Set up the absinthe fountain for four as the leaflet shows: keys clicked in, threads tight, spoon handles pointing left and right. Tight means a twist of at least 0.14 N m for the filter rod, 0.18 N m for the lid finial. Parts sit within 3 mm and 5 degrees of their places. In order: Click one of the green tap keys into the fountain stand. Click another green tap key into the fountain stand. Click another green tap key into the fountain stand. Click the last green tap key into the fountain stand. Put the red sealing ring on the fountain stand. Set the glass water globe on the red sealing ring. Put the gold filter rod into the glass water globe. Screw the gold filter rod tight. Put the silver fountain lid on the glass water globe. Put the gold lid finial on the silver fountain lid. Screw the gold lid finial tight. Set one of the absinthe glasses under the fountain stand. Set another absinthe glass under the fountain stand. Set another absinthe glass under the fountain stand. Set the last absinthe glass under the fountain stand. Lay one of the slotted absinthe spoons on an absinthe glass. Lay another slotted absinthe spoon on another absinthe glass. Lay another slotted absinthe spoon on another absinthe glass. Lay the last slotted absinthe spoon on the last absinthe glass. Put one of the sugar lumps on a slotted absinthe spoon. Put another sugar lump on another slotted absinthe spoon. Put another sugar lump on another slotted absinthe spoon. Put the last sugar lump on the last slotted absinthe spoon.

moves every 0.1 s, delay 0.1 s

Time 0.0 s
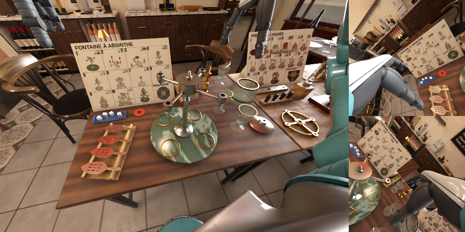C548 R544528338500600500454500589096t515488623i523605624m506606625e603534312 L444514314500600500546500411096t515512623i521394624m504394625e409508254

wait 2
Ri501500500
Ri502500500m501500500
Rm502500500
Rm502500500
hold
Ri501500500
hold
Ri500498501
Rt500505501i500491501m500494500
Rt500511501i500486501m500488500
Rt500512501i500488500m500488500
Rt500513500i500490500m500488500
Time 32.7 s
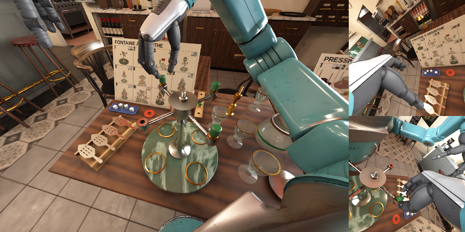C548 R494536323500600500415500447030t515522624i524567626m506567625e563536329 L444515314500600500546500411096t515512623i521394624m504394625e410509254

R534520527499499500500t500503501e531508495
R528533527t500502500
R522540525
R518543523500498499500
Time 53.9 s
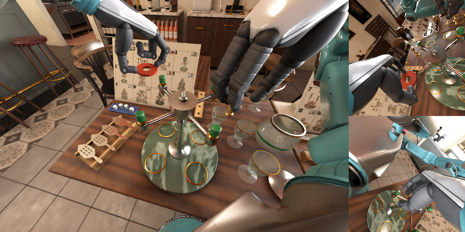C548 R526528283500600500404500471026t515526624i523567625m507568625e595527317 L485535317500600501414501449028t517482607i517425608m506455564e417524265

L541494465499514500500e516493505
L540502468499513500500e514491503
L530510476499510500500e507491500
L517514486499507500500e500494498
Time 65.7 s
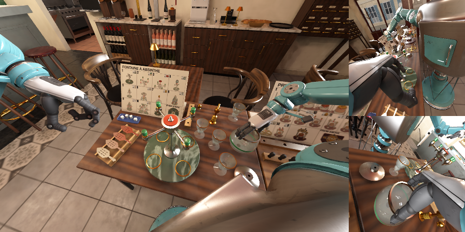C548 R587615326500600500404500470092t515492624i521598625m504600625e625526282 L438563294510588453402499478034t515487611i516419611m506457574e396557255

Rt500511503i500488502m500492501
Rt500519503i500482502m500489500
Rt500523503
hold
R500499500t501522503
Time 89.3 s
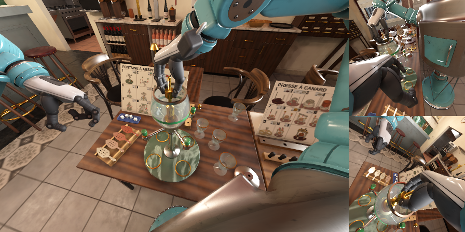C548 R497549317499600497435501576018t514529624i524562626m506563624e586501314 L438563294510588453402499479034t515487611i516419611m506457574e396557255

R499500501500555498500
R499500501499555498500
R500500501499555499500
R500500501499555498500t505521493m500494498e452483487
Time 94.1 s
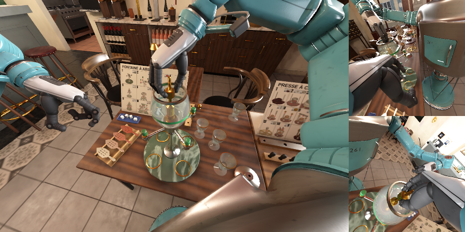C548 R497549317500600498408499461018t514530624i524564625m506563624e588519321 L438563294510588453402499478034t515487611i516419611m506457574e396557255

R500500499499553500500e506477486
R499500499500553499500
R499500500499554499500
R499500500499555499500
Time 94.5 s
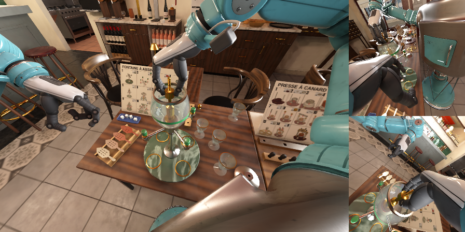C548 R497549317499600498411501546019t514530624i524564626m506563624e591510316 L438563294510588453402499479034t515487611i516419611m506457574e396557255

R499500500500555499500e460457492
R498500500500555498500
R498500500499556498500
R498500501499556498500e446470487
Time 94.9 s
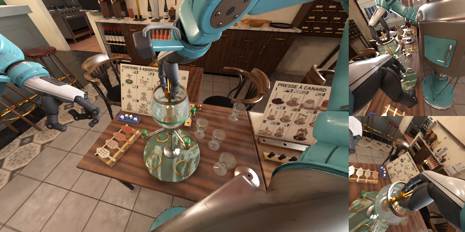C548 R497550317498600497472502596019t513529624i524563625m506562624e576494313 L438563294510588453402499479034t515487611i516419611m506457574e396557255

R499500501500555498500
R499500501500555498500t506521493m499494498
R499500501499555498500e456490490
R499500501499555498500
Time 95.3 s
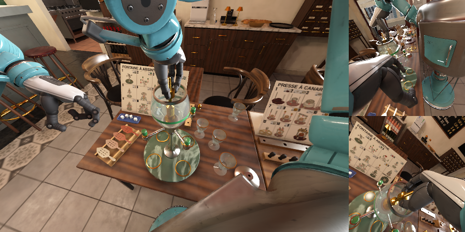C548 R497549317498600498550503587019t513529624i523563625m506562624e555484308 L438563294510588453402499479034t515487611i516419611m506457574e397557255

R499500501499555498500e467497491
R499500501499555499500
R499500501499553499500t506518495i499492498m500495499e473492482
R499500502499536499500t503507498i500496499m500498499e479488477
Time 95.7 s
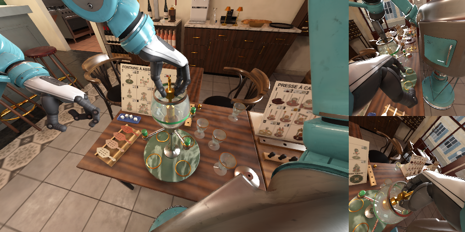C548 R497549317499600498597502524018t513529624i523563625m505562624e541483305 L438563294510588453402499479034t515487611i516419611m506457574e397557255

Rt500499500i500501500m500500499
Rm500501500
Rt500498500i499502500m500501500
Rt501498500i500502500m500502500
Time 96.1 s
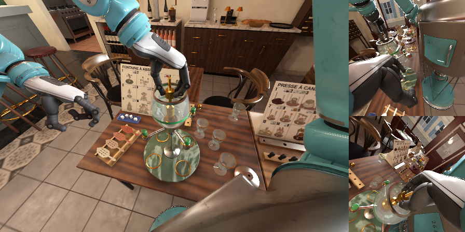C548 R497550317499600498600501492022t512527624i524564626m505564624e536480299 L438563294510588453402499479034t515487611i516419611m506457574e396557255

Rt501497500i500504500m500504500
Rt501497500
R500500499499498500500
R500500499500482501500t501500500i500502500e508502506
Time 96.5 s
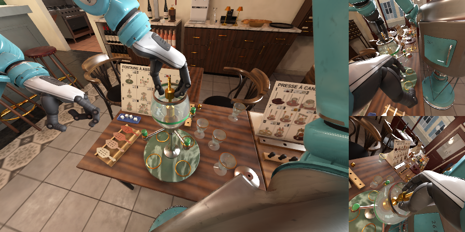C548 R497549317499600498600501492029t513524624i523568626m505568625e536480299 L438563294510588453402499479034t515487611i516419611m506457574e397557255

R500500500500461501500t502502500i501500500m501500500
R500500500501449501500
R500500500501446501500i500499500
R500500500501446502500
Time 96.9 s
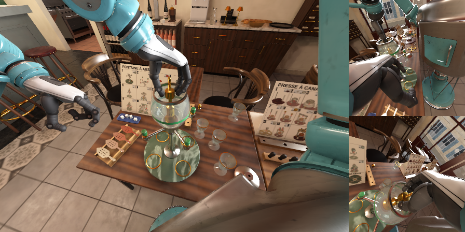C548 R497550317499600497596502530029t514524624i524569626m506568625e542480300 L438563294510588453402499478034t515487611i516419611m506457574e397557255

R500500500500446502500e540508515
R500500500500446501500
R500500500501446501500
R500500500501446502500e550534525
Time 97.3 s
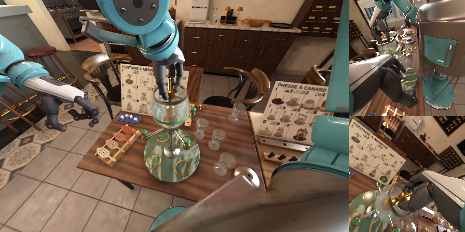C548 R497550317499600497535503594028t515525624i524568626m506568625e558483306 L438563294510588453402499478034t515487611i516419611m506457574e396557255

R500500500500446502500
R501500501500447501500
R501500500501446501500
R500500500501446501500
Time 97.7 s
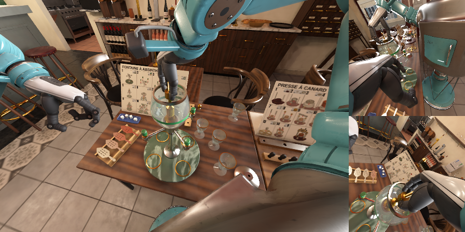C548 R496550317499600497457502590028t515525624i524568626m506568625e579498314 L438564294510588453402499478034t515487611i516419611m506457574e396557255

R500501501500446501500e530536504
R500501501500447501500
R500500500500448502500
R500500500500447501500
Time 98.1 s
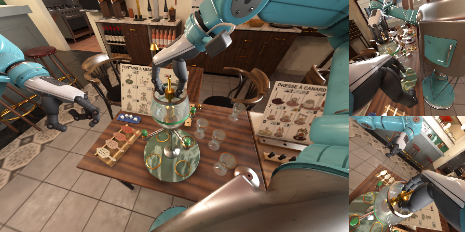C548 R497550317499600498406500533028t515525624i524568626m506568625e592513317 L438563294510588453402499478034t515487611i516419611m506457574e396557255

R500500501500446501500t500501500i500498500
R499500500500445501500t500505500i500494500m500496500e474510517
R499500500500446501500
R499500500500461501500t500505500i500499500m500496501
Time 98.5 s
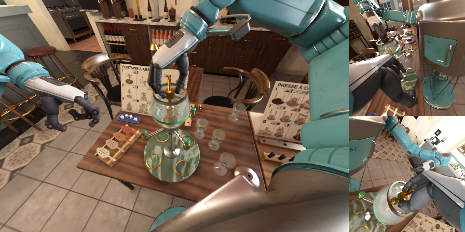C548 R497550317499600498410498456025t515526624i524566626m506567625e586521323 L438563294510588453402499479034t515487611i516419611m506457574e396557255

R500501500500482501500t500499500m500496500
Rm500495500
R500500500501501499500t500504499i500496499m500499499
R500501500500517499500t501512497i499493498m500496498
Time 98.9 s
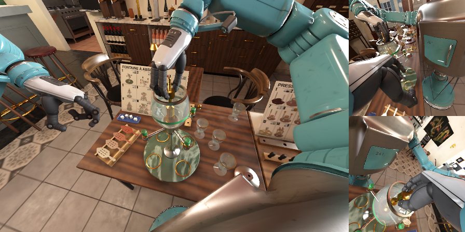C548 R497549317498600497431497428022t515527625i524566626m506563626e578522326 L438563294510588453402499479034t515487611i516419611m506457574e396557255

R501501500500538499500t501519495i499490498m500493497e528492486
R501500500500551499500t502516496i499493498
R500500500499554499500t502516495i499491497
R500500500499554499500t503517495i498490497m499491496
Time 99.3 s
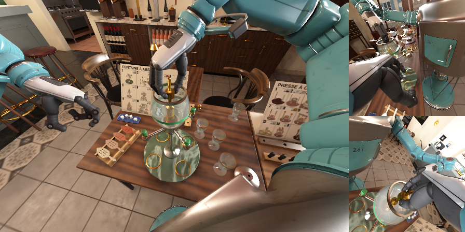C548 R497550317499600498406499466019t514530624i524564626m507563625e587520322 L438563294510588453402499478034t515487611i516419611m506457574e396557255

R500500500499553499500t504520494i498490497e508478486
R499500500499553500500m499491496
R499500500500554499500
R499500500500555499500e472462494
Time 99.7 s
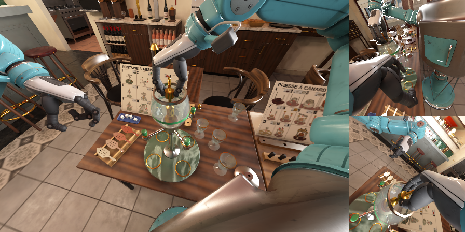C548 R497550317499600497409500542018t514529624i524563625m506562625e591511316 L438563294510588453402499478034t515487611i516419611m506457574e396557255

R499500500499555499500
R499500500499555499500e453459491
R499500500499556499500
R499500501500556498500
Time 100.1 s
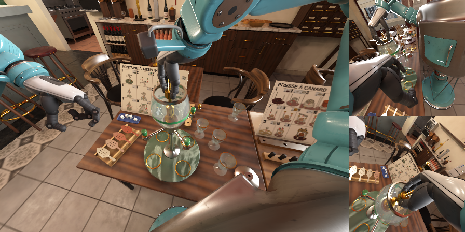C548 R497550317498600497468502595018t514529625i524563625m506562624e577495313 L438563294510588453402499479034t515487611i516419611m506457574e396557255

R499500501499555498500e446475485
R499500501499555498500
R499500501499555498500t505522493m500493497
R499500501499555498500
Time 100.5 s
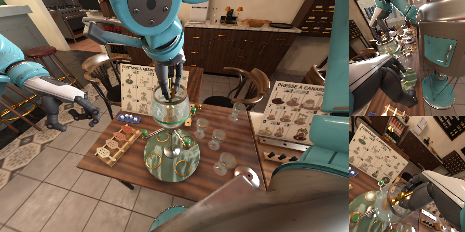C548 R497550317498600498546503589018t514529625i524562625m506562624e556484308 L438563294510588453402499479034t515487611i516419611m506457574e397557255

R499500501499555498500e465497491
R499500501499555498500
R499500501499555498500t505521493e473494484
R499500501499541499500t503510498i499496499m500497499e478489478
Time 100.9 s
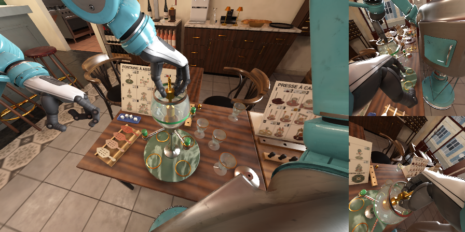C548 R497550317499600498593502537018t513529625i524562625m506562625e541483305 L438563294510588453402499479034t515487611i516419611m506457574e397557255

Rt501500500i500501500m500499500
R499500501499503501500t501499500m500501500
Rt501498500i500501500
Rt501498500i500502500m500502499
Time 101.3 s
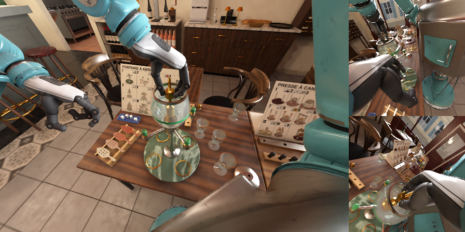C548 R497550317499600499600501492021t513527625i524564625m506563625e536480299 L438563294510588453402499479034t515487611i516419611m506457574e396557255

R499500500t501497500i500504500m500503499
Rt501497500i500504500m500505500
Ri500503500
Rt501500500i500502500
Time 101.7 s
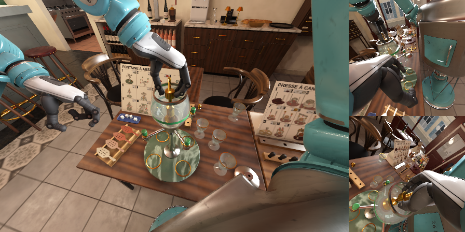C548 R497550317499600498600501493028t514524625i524567625m506567625e536480299 L438563294510588453402499479034t515487611i516419611m506457574e397557255

R500500499500490500500e504501503
R500500499500469501500
R500500500500453501500t501501499i500499500m500499500
R500500500501447501500
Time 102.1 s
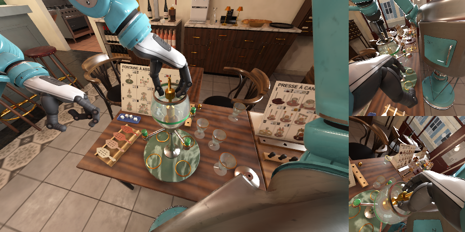C548 R497550317499600498600501504030t514524625i524569625m506570625e538480300 L438563294510588453402499478034t515487611i516419611m506457574e397557255

R500500500501446502500t500501500
R500500500501446502500
R500500500501446501500e543514520
R500500500501446501500
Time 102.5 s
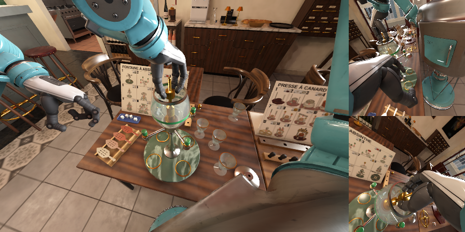C548 R497550317499600498560503580028t515525624i524568625m506569625e551480302 L438563294510588453402499478034t515487611i516419611m506457574e397557255

R500500500500446502500e550530525
R500500500500446501500
R501500500500446501500
R501500500501446501500
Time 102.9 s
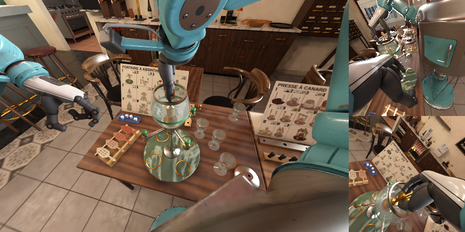C548 R496550317499600497484502599028t515525625i524568625m506569625e572491312 L438563294510588453402499478034t515487611i516419611m506457574e396557255

R501500501501446502500
R500501501500446501500
R500501501500447501500
R500500500500447501500e511527506
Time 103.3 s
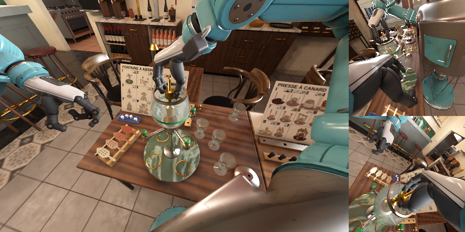C548 R497550317499600498418500557028t515525625i524568625m506569625e589509316 L438563294510588453402499478034t515487611i516419611m506457574e396557255

R500500500500447501500
R499500501500447501500
R499501501500446501500t500505500i500496500m501496500e479512516
R500501500500445501500t500506500i500495500
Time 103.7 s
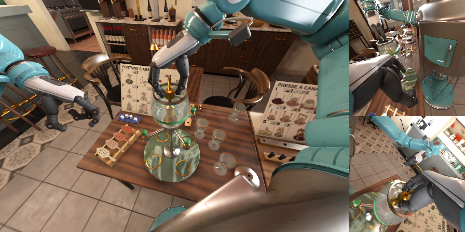C548 R497550317499600498401499483028t515525625i524568625m506568625e590519320 L438563294510588453402499478034t515487611i516419611m506457574e396557255

R500500499500453502500i500495500m500496500
R499500500500474501500t500501500i499500500m500496501
Rt500508498i499497499m500497499
Rt501518494i499492497m500494497
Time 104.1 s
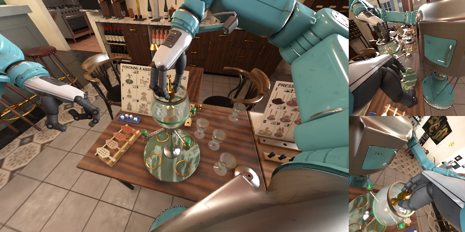C548 R497550317498600497430496429022t516528625i524565626m506564626e579522326 L438563294510588453402499479034t515487611i516419611m506457574e397557255

R500501500500508499500t502526490i498487496m499491495
R500500500500529499500e523493489
R500500500500547499500t501525491m499490496
R500500500500554499500i498487496
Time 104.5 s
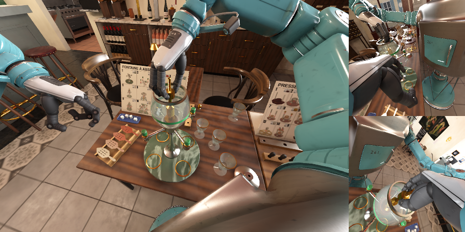C548 R497550317499600497419498442018t516531624i524564625m506563624e582521324 L438563294510588453402499479034t515487611i516419611m506457574e397557255

R499500500500554499500t502524491e522484482
R499500500499553499500
R499500501499553500500
R499500501499553499500
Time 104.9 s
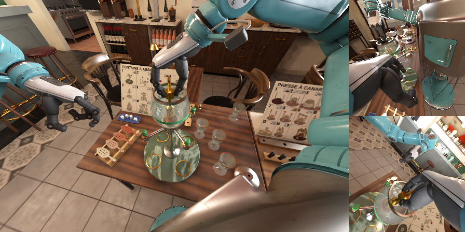C548 R497550317499600498401500517018t514530624i524563625m506563624e592515317 L438563294510588453402499478034t515487611i516419611m506457574e396557255

R499500501499553499500e477465494
R499500501499554499500
R499500501499555499500
R499500501499555498500e449460490
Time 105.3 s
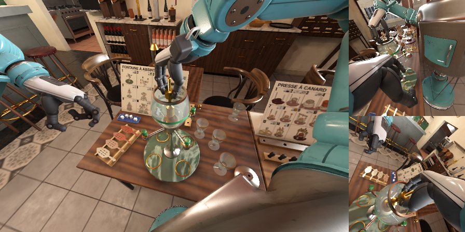C548 R497550317499600497441501581018t514530624i524563625m506563624e584501315 L438563294510588453402499479034t515487611i516419611m506457574e396557255

R499500501499555498500
R500500501500555498500
R500500501499555498500e449479486
R500500501499556498500t506526491i498490497
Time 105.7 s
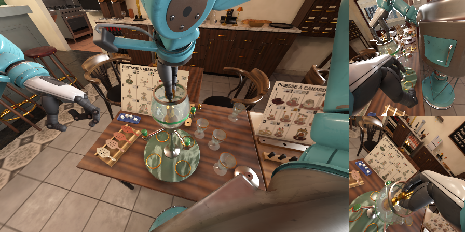C548 R497550317498600498517502598018t513530624i524562625m506563624e563487310 L438563294510588453402499479034t515487611i516419611m506457574e397557255

R500500501499556498500
R500500501498555498500
R500500500498555499500
R501500499498554499500t510526491e475499492
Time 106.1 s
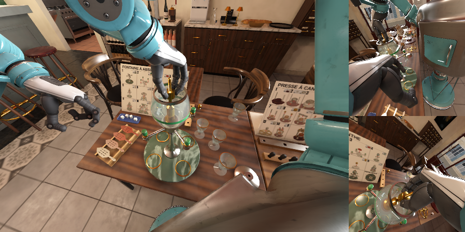C548 R497550317498600498583502555018t509530624i524561625m506563625e546484306 L438563294510588453402499479034t515487611i516419611m506457574e397557255

R501500499498550498500t513526491m500489496e474487475
R500499499499532499500e481487476
Rt517525491
hold
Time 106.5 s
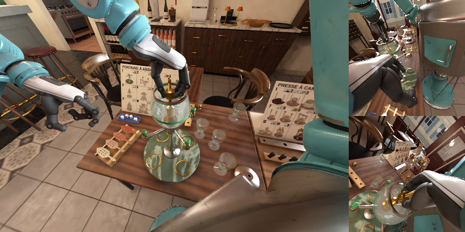C548 R497550317500600498600500493015t505532623i524562625m507563625e536480299 L438563294510588453402499479034t515487611i516419611m506457574e397557255

Rt519524491i498490496
hold
Rt520524491i497489496m499490495
Rt521524491
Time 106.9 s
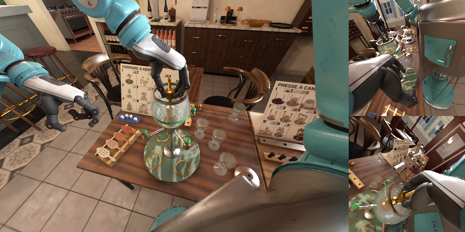C548 R497550317499600498600501491015t506532623i524562625m506563624e535480299 L438563294510588453402499479034t515487611i516419611m506457574e397557255

hold
R500500501500500500500
hold
R500500501
hold
Rt517522493i497490497m499491497
R500500501499502500500t508509499i499496499m500496499
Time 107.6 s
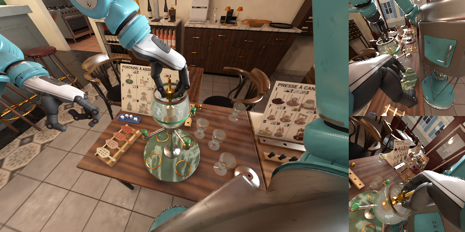C548 R497550316499600499600500492015t506532623i524562625m506563624e535480298 L438563294510588453402499478034t515487611i516419611m506457574e397557255

R500499502499503501500t500499500i500501500m500501500
hold
Rt501499500i500502500m500502500
Rt502498500i500502500m500502500
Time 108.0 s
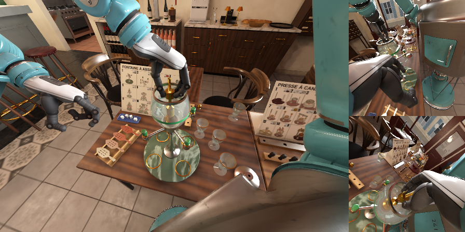C548 R497550317499600499599501490019t504530623i524563625m506564625e535480299 L438563294510588453402499478034t515487611i516419611m506457574e396557255

R499500500499499500500t503496500i500504500m500504500
R500500500499484500500t507494500i500505500m500506500e506501504
R500500499500464501500t508495501m500504500
R500500499500452501500t506498501m500501500e521499506
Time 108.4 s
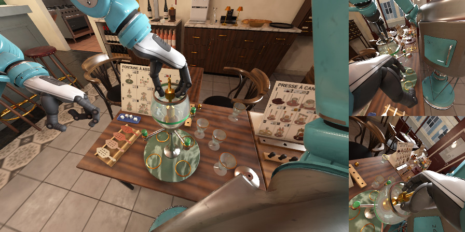C548 R497550317499600497600501506029t509525623i524568625m506570625e536480299 L438563294510588453402499478034t515487611i516419611m506457574e397557255

R500500499501449501500t504500500e527503512
R500501500501450502500t502501500i499500500
R500500501501450502500m500500501
R500499500501450501500
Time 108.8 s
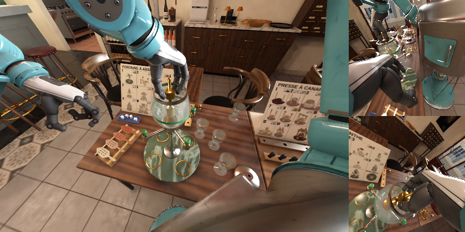C548 R497550317499600498576503565030t514524624i524569625m506569625e547481303 L438563294510588453402499478034t515487611i516419611m506457574e397557255

R500500500500450501500
R500501500500451501500e545523520
R500500500500451501500
R501500501500450501500t501500500
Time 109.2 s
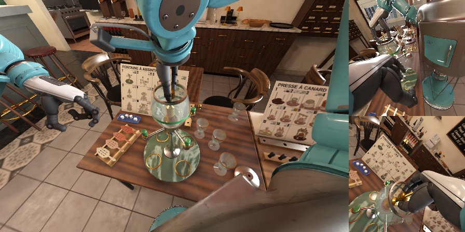C548 R497550317499600498502502600030t514524624i523569625m506569626e564486309 L438563294510588453402499478034t515487611i516419611m506457574e396557255

R501500500500450501500
R501501500501450502500e544537507
R500501500500450502500
R500500501500450501500
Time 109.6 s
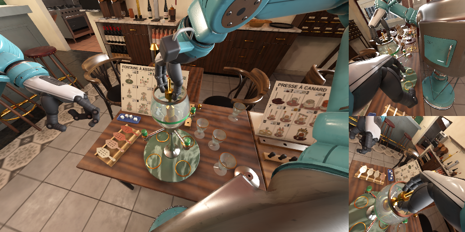C548 R497550316499600498434501575030t515524624i523569625m506569626e584501315 L438563294510588453402499478034t515487611i516419611m506457574e396557255

R500499501500451501500
R500491501500466501500
R500479501500486501500t500498500i500502500m500503499
R500467500500496500500t500492500i500508500m500508499e497487496
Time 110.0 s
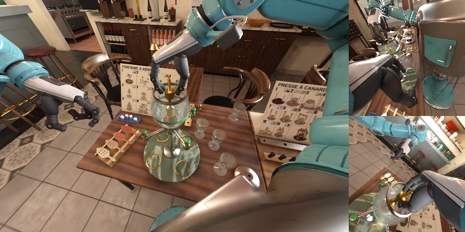C548 R497547317499600498404499527030t515524624i523569625m506569626e592513317 L438563294510588453402499478034t515487611i516419611m506457574e396557255

R502461501499498500500m500507500e496485495
R515471510497493501500e507501496
R530488520495487503500e519520497
R540506525493483503500m500501500e525530496
